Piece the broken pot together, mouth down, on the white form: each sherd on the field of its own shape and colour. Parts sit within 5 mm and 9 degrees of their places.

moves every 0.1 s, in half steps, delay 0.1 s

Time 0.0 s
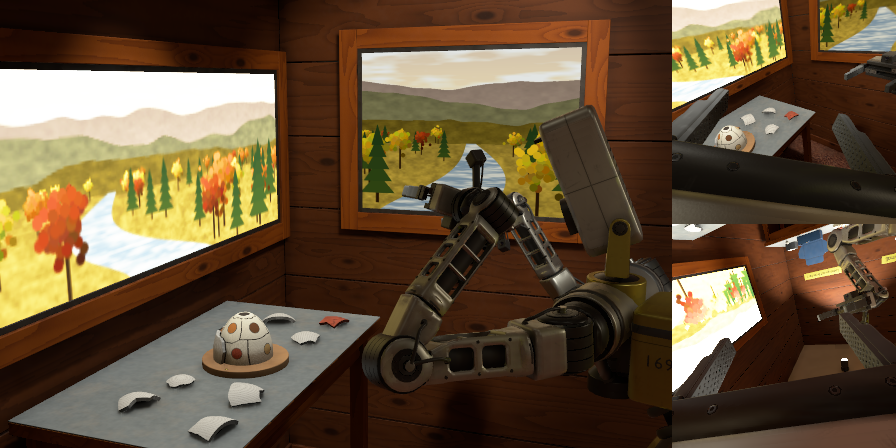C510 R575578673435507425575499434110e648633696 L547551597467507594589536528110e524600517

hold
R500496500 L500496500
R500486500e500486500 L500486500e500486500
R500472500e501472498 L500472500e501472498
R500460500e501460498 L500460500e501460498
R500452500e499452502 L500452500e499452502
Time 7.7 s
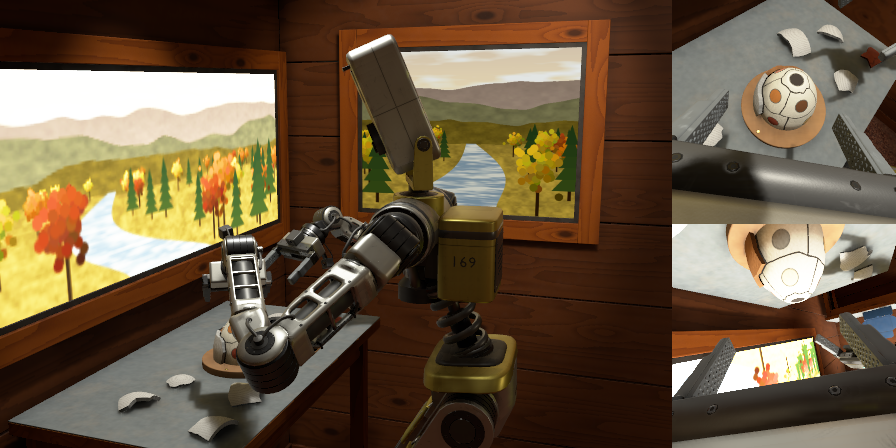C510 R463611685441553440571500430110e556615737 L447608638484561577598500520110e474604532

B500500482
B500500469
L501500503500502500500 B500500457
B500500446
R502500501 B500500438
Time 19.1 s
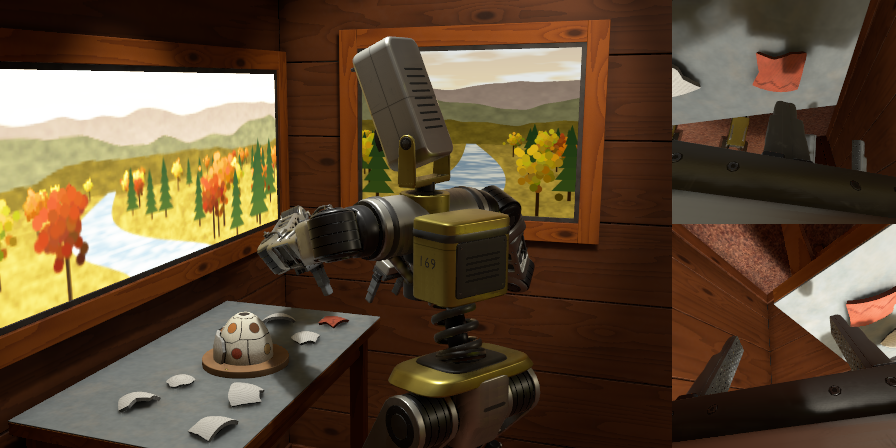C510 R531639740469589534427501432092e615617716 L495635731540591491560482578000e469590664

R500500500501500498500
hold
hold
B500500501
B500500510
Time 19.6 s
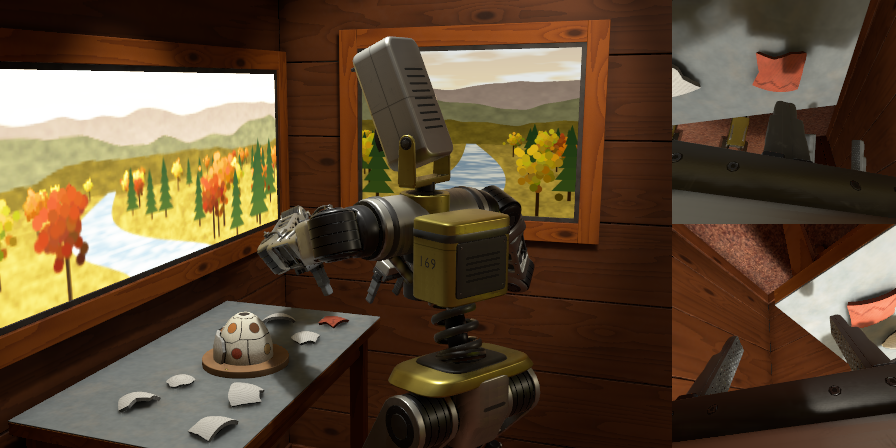C510 R531639740469589535427501432092e615617716 L495635731540591491560482578000e469590664

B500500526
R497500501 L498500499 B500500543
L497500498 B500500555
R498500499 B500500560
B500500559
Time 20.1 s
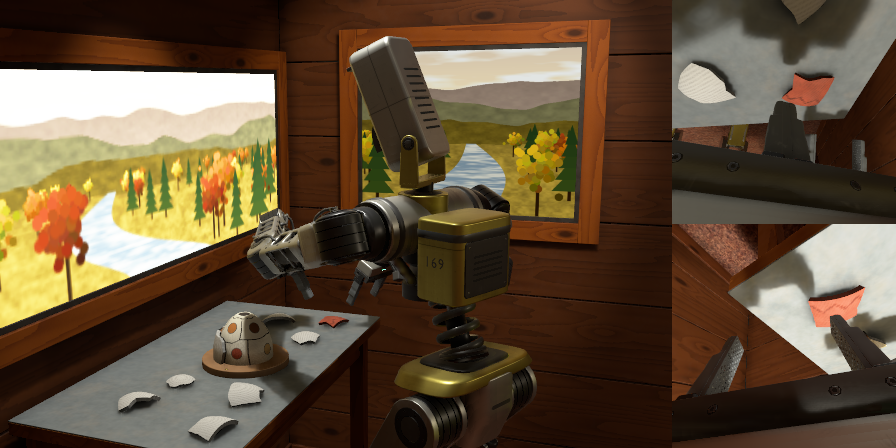C510 R514640736465589530437501422092e603617723 L480635722541591497548482586000e465590654

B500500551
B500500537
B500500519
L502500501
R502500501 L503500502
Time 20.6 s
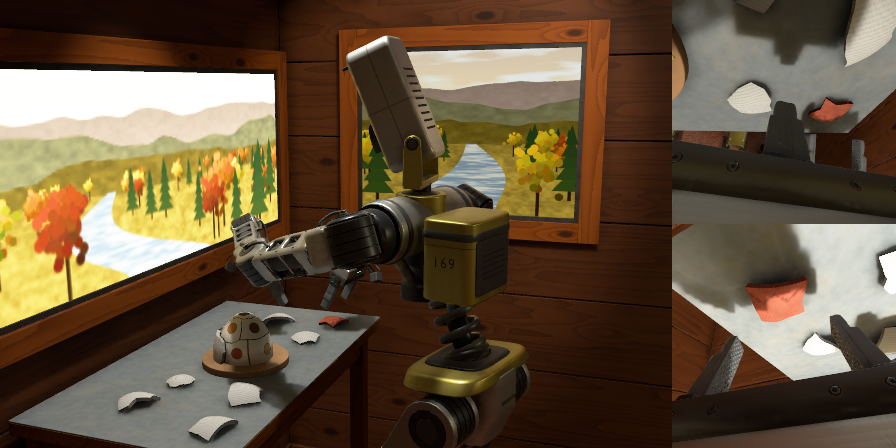C510 R498640729461589525449502414092e586617730 L467635710541591503535481592000e460590639

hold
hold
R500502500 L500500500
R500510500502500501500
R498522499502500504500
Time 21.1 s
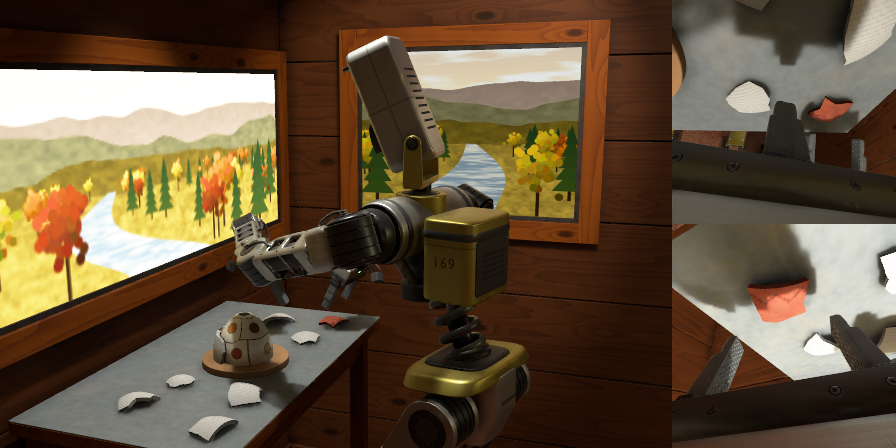C510 R499640729461588525449501414092e586617729 L467635711541591502536482592000e461590639

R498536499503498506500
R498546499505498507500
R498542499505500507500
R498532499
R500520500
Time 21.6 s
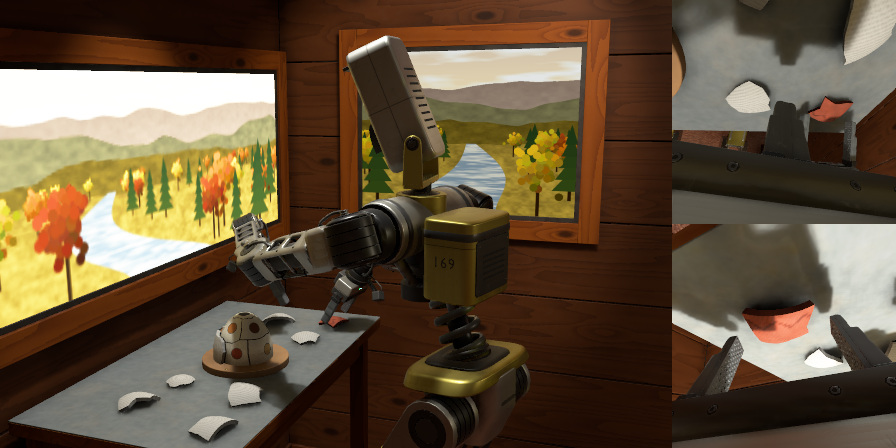C510 R498650729456585528449502414092e592619726 L467635711541591502536482592000e461590639

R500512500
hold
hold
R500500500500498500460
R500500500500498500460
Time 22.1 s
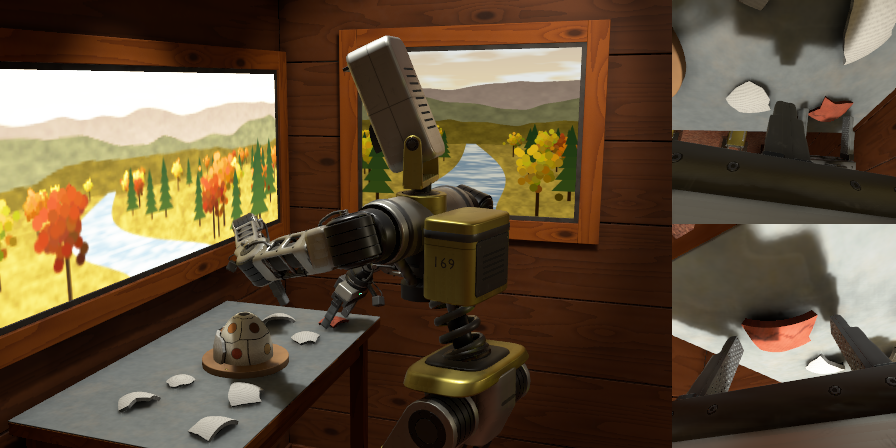C510 R498652729455585528449502414089e592620725 L467635711541591502536482592000e461590639

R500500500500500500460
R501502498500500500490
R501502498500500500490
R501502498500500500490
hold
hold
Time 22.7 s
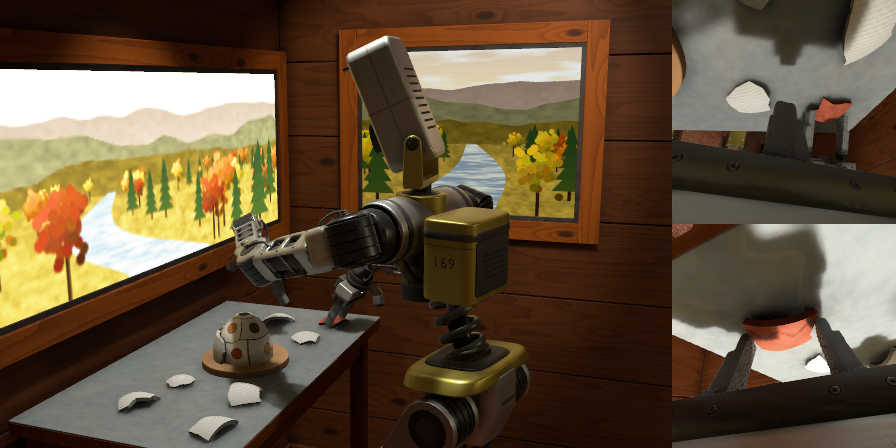C510 R498652729455585528450501414064e593620725 L467635711541591502536482592000e461590639

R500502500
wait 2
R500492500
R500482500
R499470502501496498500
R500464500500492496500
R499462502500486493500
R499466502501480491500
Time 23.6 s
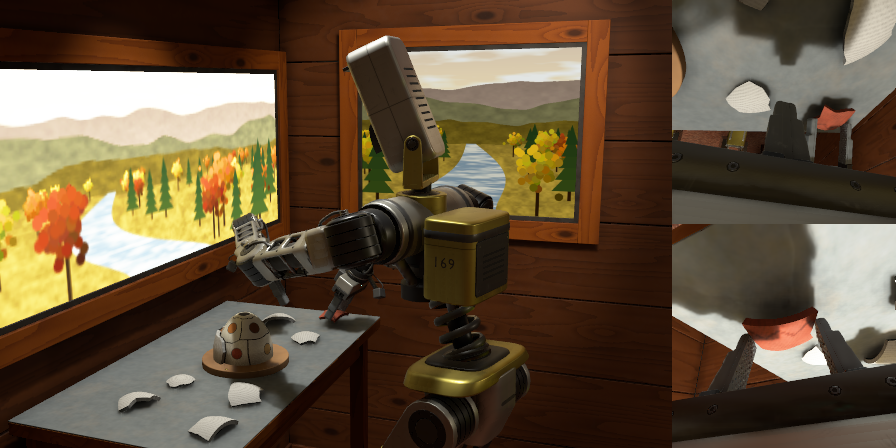C510 R498647729455585527452502413063e591618728 L467635711541591502536482592000e461590639

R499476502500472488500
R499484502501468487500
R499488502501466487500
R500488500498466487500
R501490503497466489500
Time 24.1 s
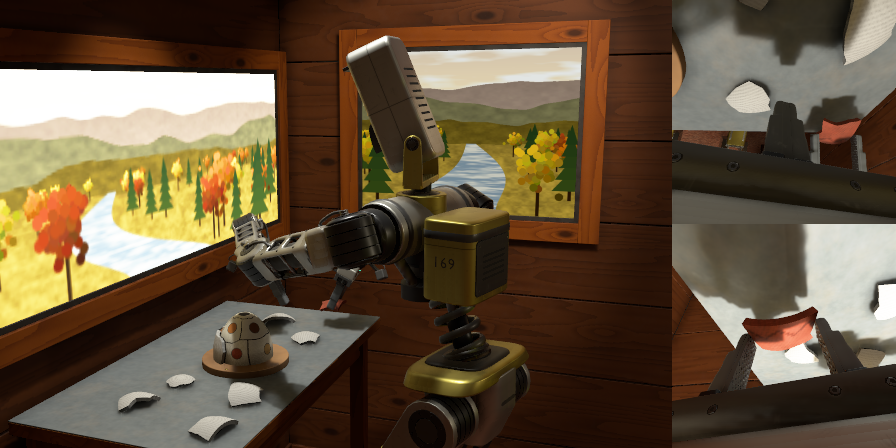C510 R498640729459590517474507404063e588612733 L467635711541591502536482592000e461590639

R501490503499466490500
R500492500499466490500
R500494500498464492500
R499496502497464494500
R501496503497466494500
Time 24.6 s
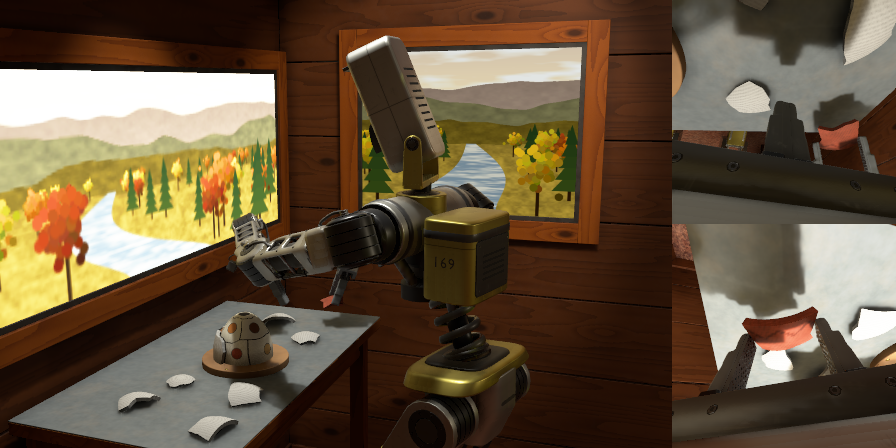C510 R498638729466594501512505401063e585608737 L467635711541591502536482592000e461590639

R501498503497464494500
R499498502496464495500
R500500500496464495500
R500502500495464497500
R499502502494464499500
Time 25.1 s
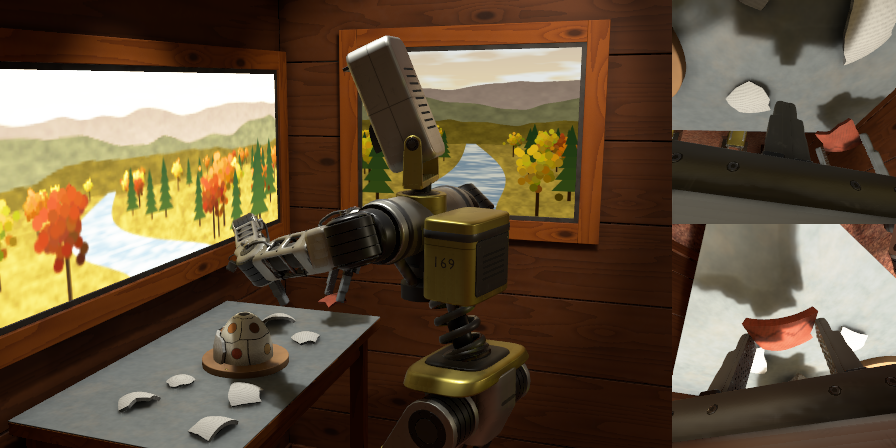C510 R498637730473595488542501409063e582605739 L467635711541591502536482592000e461590639

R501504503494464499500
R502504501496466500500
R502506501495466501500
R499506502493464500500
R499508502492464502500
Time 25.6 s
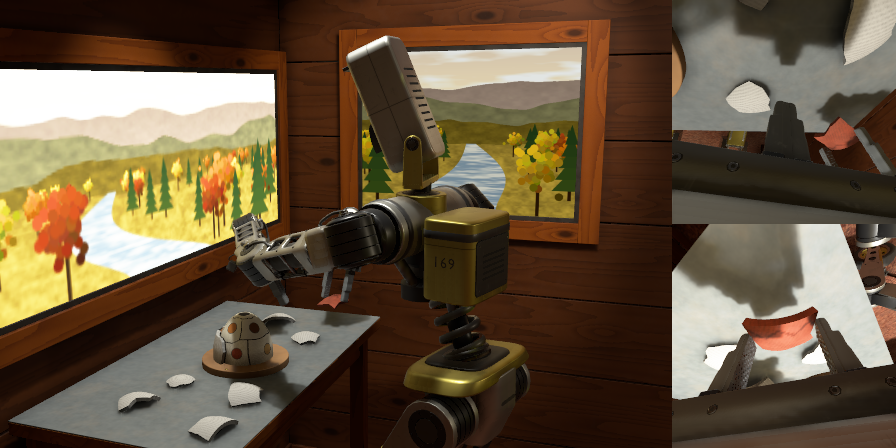C510 R498638730481595474572496431063e579604739 L467635711541591502536482592000e461590639

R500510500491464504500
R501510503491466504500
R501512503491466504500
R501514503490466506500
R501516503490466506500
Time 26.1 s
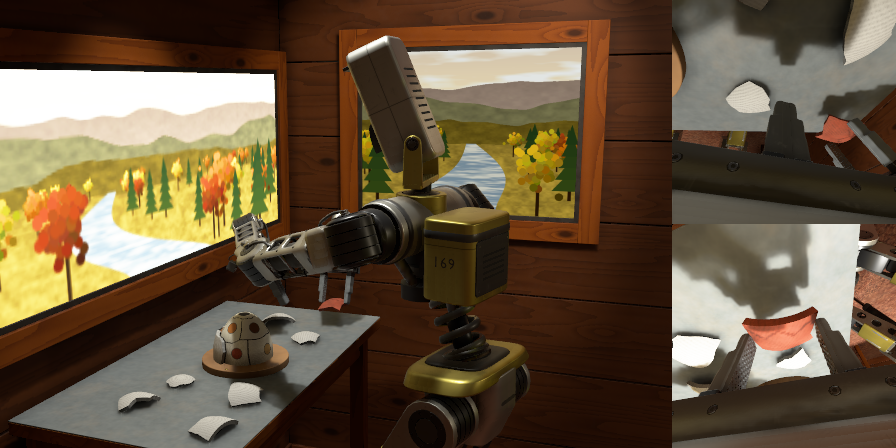C510 R498641731489591460591493460063e574604739 L467635711541591502536482592000e461590639

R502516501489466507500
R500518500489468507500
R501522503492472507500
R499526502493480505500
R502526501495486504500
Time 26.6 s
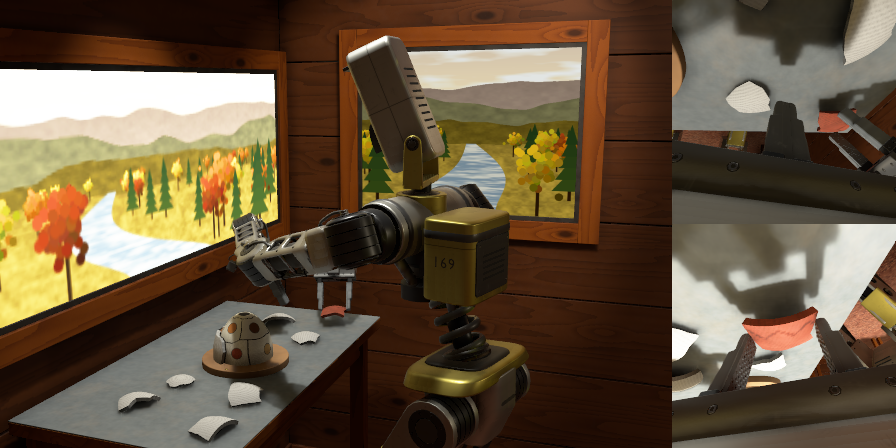C510 R499646731498586449599497490063e569605738 L467635711541591502536482592000e461590639

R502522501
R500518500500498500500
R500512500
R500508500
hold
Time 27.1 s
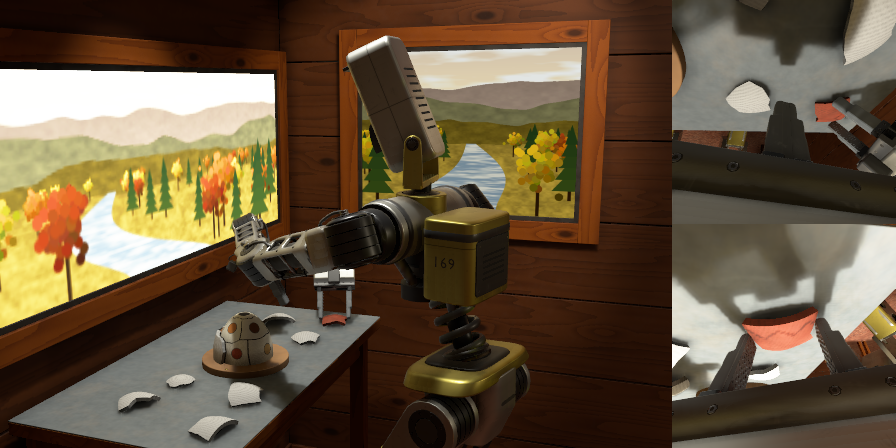C510 R499652731500585447600498497063e567607737 L467635711541591502536482592000e461590639

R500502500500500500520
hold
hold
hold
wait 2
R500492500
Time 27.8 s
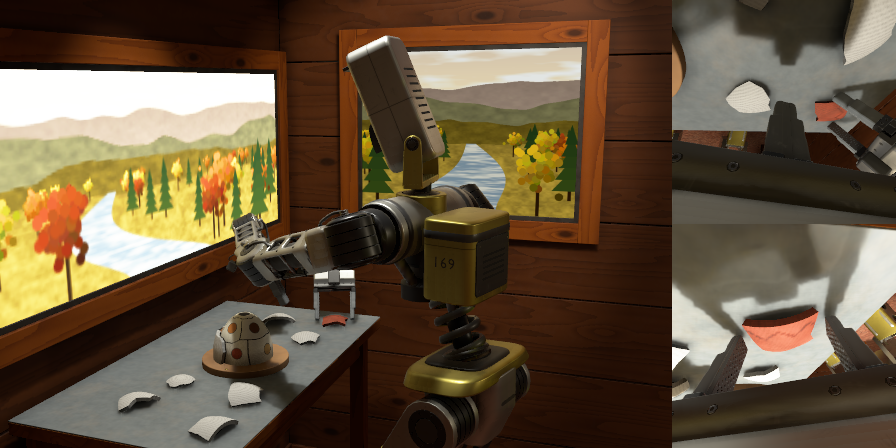C510 R499652731500585447600498497083e567607737 L467635711541591502536482592000e461590639

R500482500e498500499
R501472505502500501500
R501466510505502503500 L500500500500500500540
R503462523510504506500e521478516 L503502502503502502540
R505466531516506509500 L507502504508506502540
